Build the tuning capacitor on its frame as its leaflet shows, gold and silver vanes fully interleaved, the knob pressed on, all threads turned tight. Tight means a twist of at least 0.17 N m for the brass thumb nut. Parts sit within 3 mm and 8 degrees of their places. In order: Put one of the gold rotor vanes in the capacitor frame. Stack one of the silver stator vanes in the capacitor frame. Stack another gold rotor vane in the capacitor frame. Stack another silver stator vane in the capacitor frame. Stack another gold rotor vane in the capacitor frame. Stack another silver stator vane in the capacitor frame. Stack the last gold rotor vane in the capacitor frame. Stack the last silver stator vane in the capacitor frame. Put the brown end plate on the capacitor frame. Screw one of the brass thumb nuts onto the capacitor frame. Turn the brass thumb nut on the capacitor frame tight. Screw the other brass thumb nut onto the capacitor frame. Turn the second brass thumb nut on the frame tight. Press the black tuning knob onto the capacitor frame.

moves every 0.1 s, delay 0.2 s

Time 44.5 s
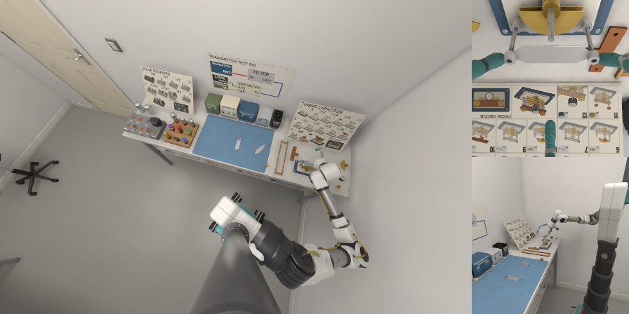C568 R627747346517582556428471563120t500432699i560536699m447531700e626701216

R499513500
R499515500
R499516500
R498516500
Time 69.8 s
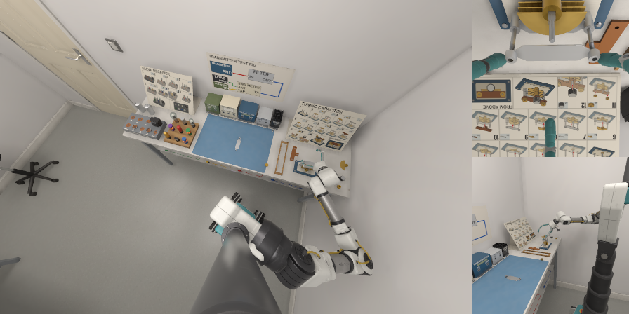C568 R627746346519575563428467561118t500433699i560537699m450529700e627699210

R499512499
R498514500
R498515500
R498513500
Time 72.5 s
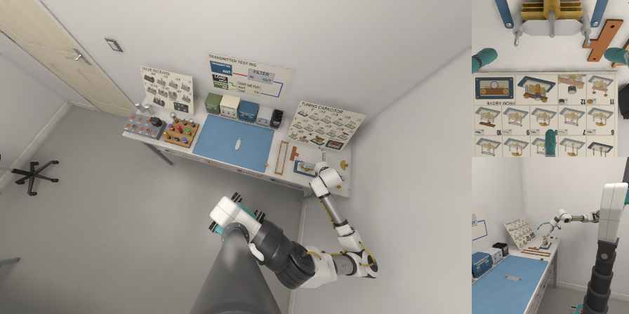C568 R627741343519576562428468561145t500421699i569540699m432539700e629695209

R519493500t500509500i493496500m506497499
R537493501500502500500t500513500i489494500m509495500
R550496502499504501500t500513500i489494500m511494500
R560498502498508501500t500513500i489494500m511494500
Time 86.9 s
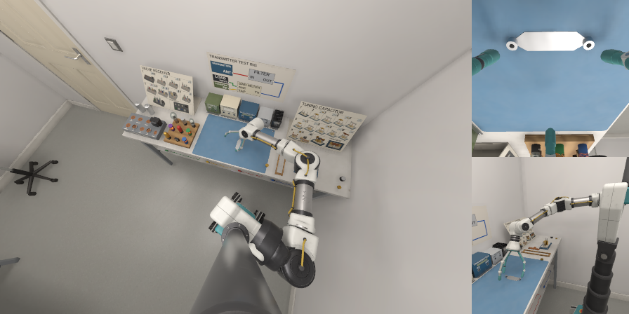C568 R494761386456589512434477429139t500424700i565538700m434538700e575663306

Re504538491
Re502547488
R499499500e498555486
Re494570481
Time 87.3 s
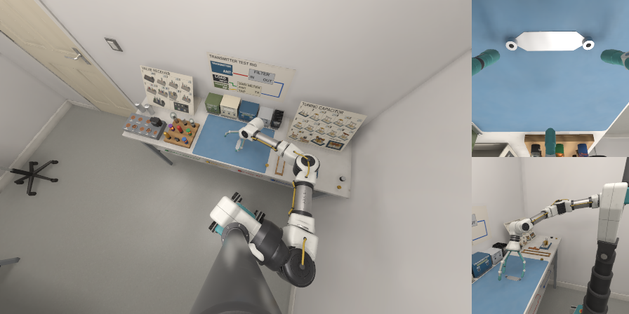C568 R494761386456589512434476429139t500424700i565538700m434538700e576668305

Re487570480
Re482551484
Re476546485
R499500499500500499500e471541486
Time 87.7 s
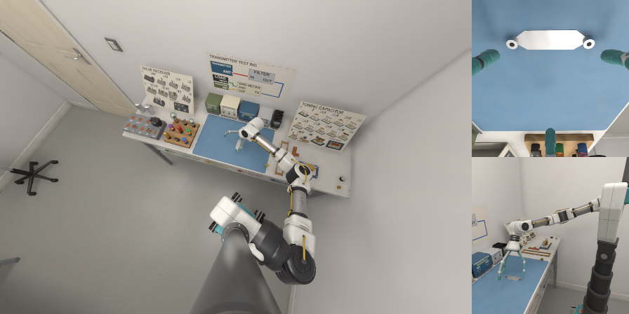C568 R494761386456589512434476429139t500424700i565538700m434538700e573691299

Re467537487
Re463532488
Re462527489
Re471517492
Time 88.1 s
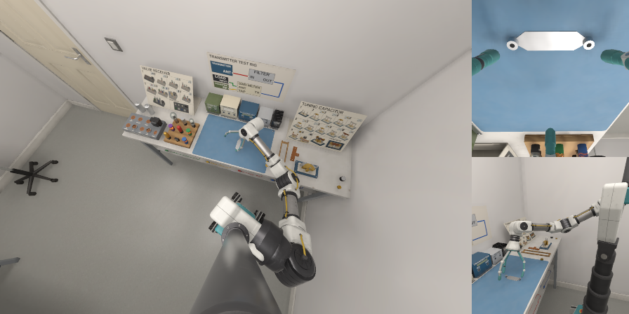C568 R494761386456589511434476429139t500424700i565538700m434538700e562705294

hold
hold
hold
R500499499
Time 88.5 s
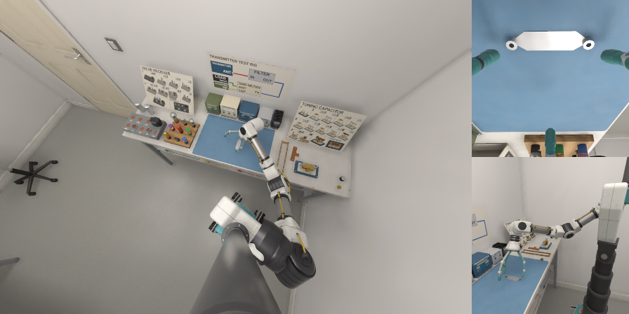C568 R494761386456589511434477429139t500424700i565538700m434538700e555709291

hold
R500501499
R500507499e506499500
R500513498e510498500
R501515498501500500500
R500512499
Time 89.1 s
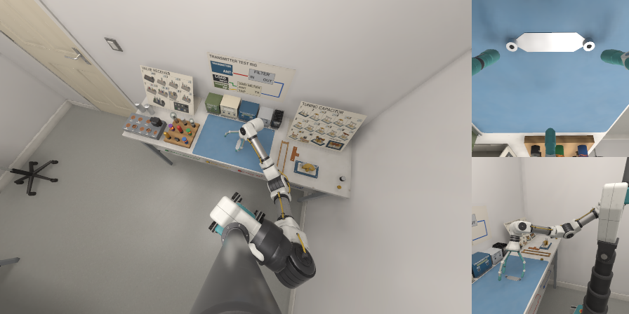C568 R495762386456589512434477429139t500424700i565538700m434538700e557709291

R499507499
R499503499
hold
hold
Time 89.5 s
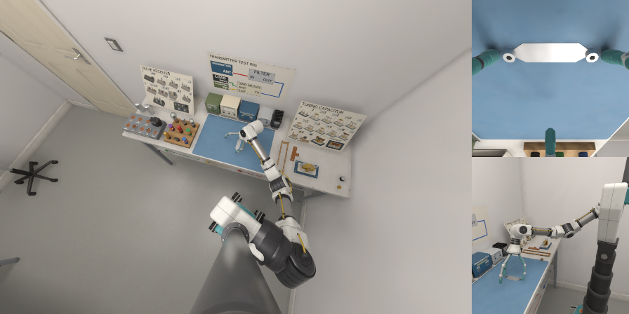C568 R495766386456589512434477429139t500424700i565538700m434538700e557710291

Rt500503500i498498500m503498500
Rt500509500i493495500m508496500
Rt500512500i491494500m510494500
Rt500501500i499499500m501499500
Rt500502501i496496501m502498501
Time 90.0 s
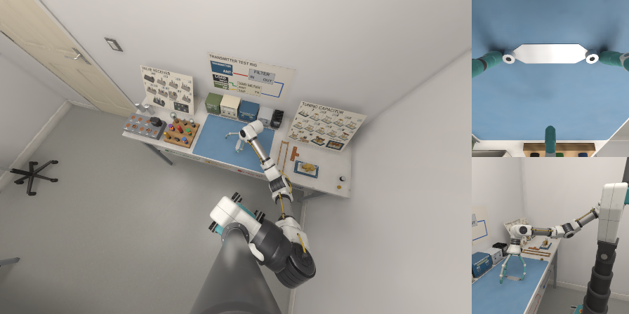C568 R495767386456589512434477429125t500431699i561536699m442534700e557710291

Ri496495501
R499496499t500506500i494494500m505497500
R500487499i495495500
R507477497
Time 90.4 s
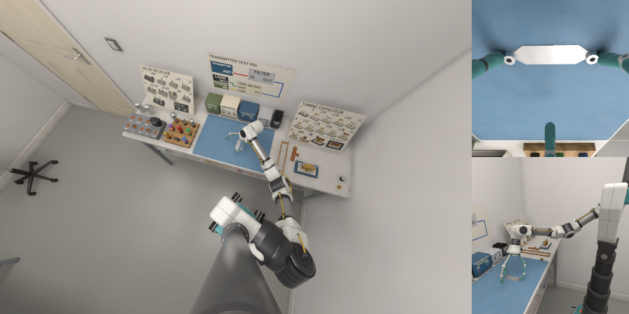C568 R495766386456589512434477429123t500431700i560536700m444532700e557710291

R525473492
R543476485500502500500
R557480480500506500500
R564484477499510500500
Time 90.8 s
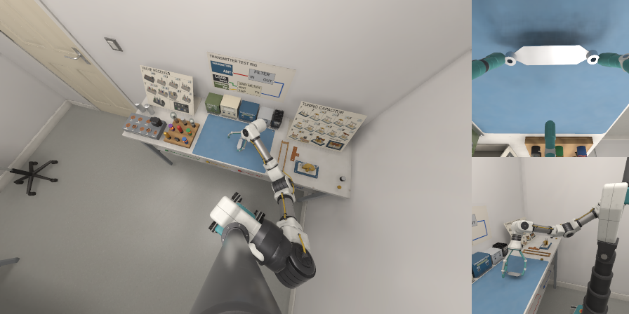C568 R503759384456589513433478429121t500432699i560536699m446531700e565710289

R565486476499516500500
R565487476499521500500
R564487476500524500500
R564487476500526500500e528516461
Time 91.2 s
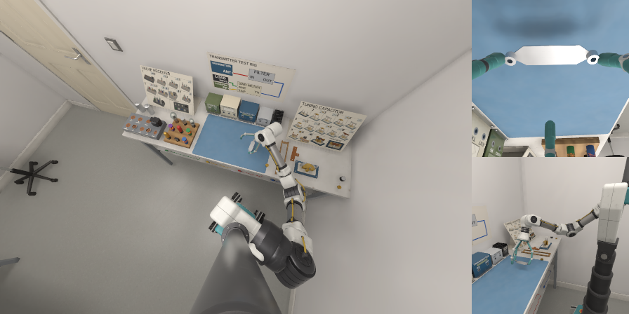C568 R526753377459589520422477442121t500432699i560536699m446531700e580716277

R564486477500526500500e524514462
R564487477499527500500
R563487477499527500500
R562487478499527500500
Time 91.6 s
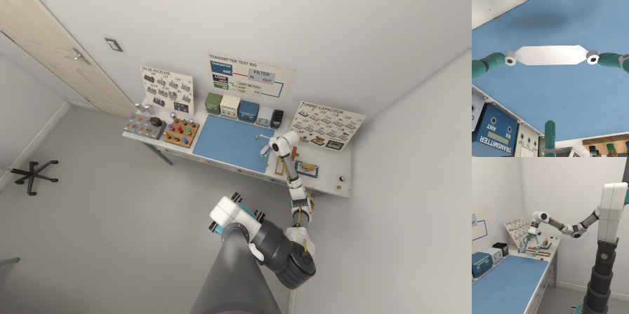C568 R550749369468589533407477471121t500432699i560536699m446531700e589722264

R562487478500527499500i496493501
R562487478500527499500e514505472
R563488478500527499500e512504474
R563491478499527500500e510503476
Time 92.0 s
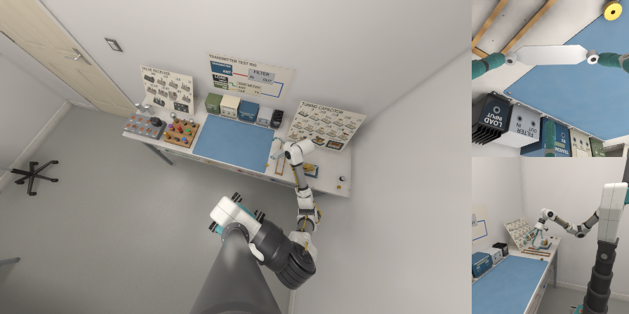C568 R574744362480589541403477504121t500432699i561536699m446531700e596724252

R563495478500527500500e510502476
R563498478500527499500e509502477
R563500478500527499500t500504500i494495500
R563501479499526499500
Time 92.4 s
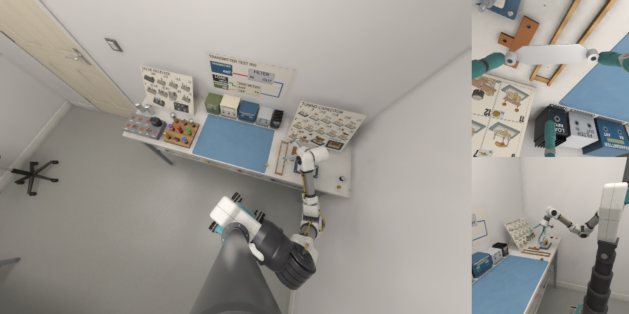C568 R598743355495589546410476536121t500432699i561536700m446531700e599725244

R561502480499523500500
R554504482500519499500
R538508487500514499500
R521510492500509499500
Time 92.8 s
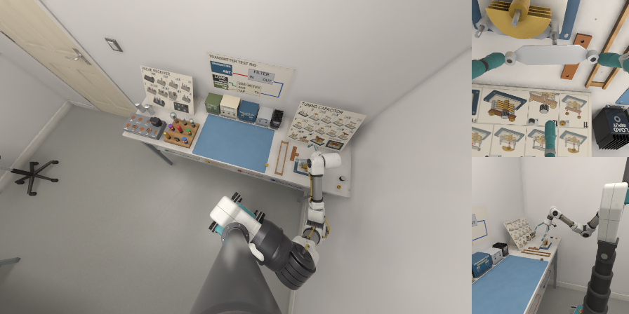C568 R621744348508589545424477561121t500432699i560536699m446531700e602724237

R508506497
hold
R499499500
hold
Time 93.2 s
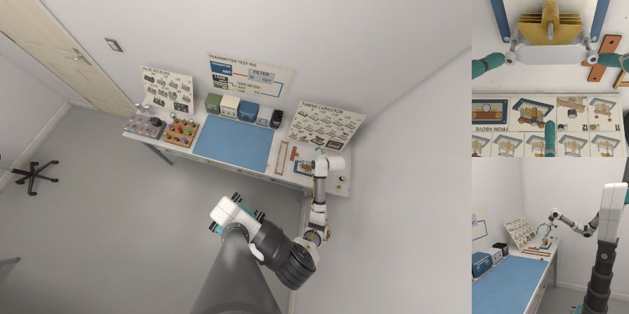C568 R628746346512589544429477566121t500432699i560536699m446531700e602725235

hold
hold
hold
R497498500
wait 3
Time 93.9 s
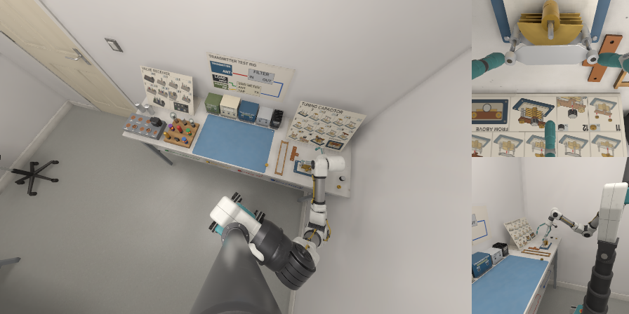C568 R627746346512589544429477566121t500432699i560536699m446531700e602725236

R499501501499501500500
R500503501498502500500i496494501
R500505501
R499507500499501500500
R498511499
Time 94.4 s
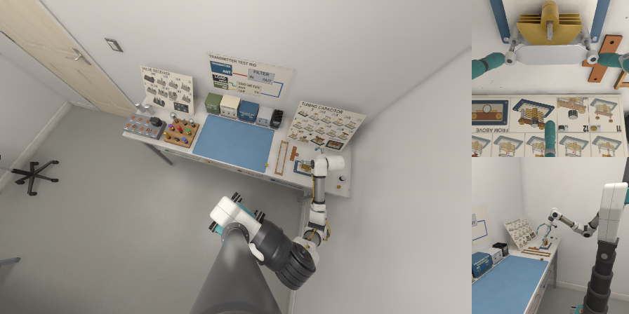C568 R628747346513590542430478568121t500432699i560536699m446531700e602725237

R498513499
R499512500
R499510500
hold
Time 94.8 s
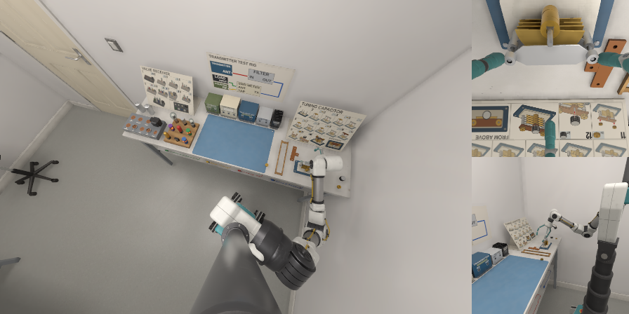C568 R628752346513590542430478568121t500431699i560536699m446531700e601726235

R498502500
hold
hold
Rt500502500i497497500
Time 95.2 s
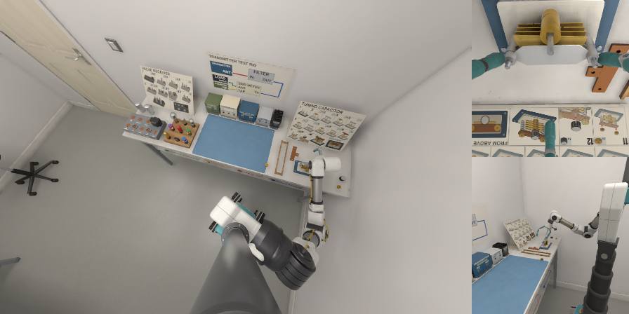C568 R628754346513590542430478568121t500431699i560536699m446531700e601726235

Rt500501500i501500500
Rt500499500m499501500
Rt500498500i502501500m498501500
R499498500t500498500i502501500m497502500
R499495500t500497500i503501500m497502500
R499488499t500493500i507503500m489506500e500499504
R498480498t500492500i507503500m489507499
R496472494t500495500i503502500m492505499
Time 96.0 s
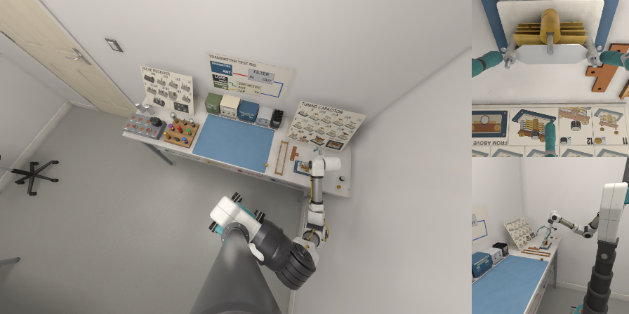C568 R628753346513590542430478568133t500426699i565538699m440534700e601726235

R495469490i500499500
R497476491i499499500
hold
R498496499
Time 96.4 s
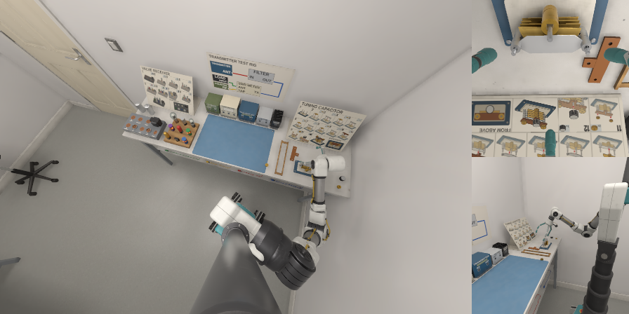C568 R627743344513590542430478568145t500421699i569539699m432539699e602725236

hold
hold
Ri501501500m498501500
Rt500495501i505503501m495503501
Rt500489501i510506501m490506501
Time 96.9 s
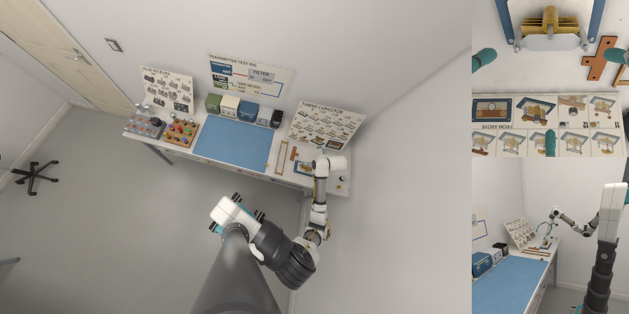C568 R627742344513590542430478568145t500421699i569539699m432539699e603724236

Rt500486500i512507500m488507500
Rt500489499i509505499m491505499
Rt500495500
hold
